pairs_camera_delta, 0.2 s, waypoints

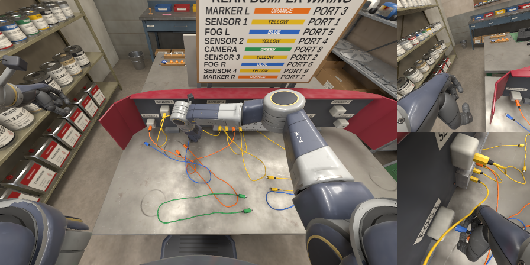R -53 3 707, -46 21 86, 86 33 38, 2, tips 18 34 106, 18 58 108, 7 45 63, -10 43 56, -22 41 51. L -446 -84 484, 32 42 85, 50 68 -53, 15, tips 18 -26 106, 17 -69 107, 6 -44 74, -10 -41 66, -22 -40 59. Base. Head 0 52. Camera 1435, 0 -61 -79

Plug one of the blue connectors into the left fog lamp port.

R: position x=+0 y=-6 z=+4 rotation rx=+0.1 ry=+0.0 rz=+0.0 grip=-2 thumb thumb_x=+1 thumb_y=+9 thumb_z=-4 index index_x=+2 index_y=-10 index_z=-6 middle middle_x=+0 middle_y=+0 middle_z=+0 ring ring_x=+0 ring_y=+0 ring_z=+0 little little_x=+1 little_y=-1 little_z=+1 | L: position x=+0 y=+0 z=+0 thumb thumb_x=+0 thumb_y=+0 thumb_z=+0 index index_x=+0 index_y=-1 index_z=+0 middle middle_x=+0 middle_y=+0 middle_z=+0 ring ring_x=+0 ring_y=+0 ring_z=-1 little little_x=+0 little_y=+0 little_z=+0 | base forward=+0 left=+0 turn_left=+0.0 | head pan=-0.2 tilt=+0.0
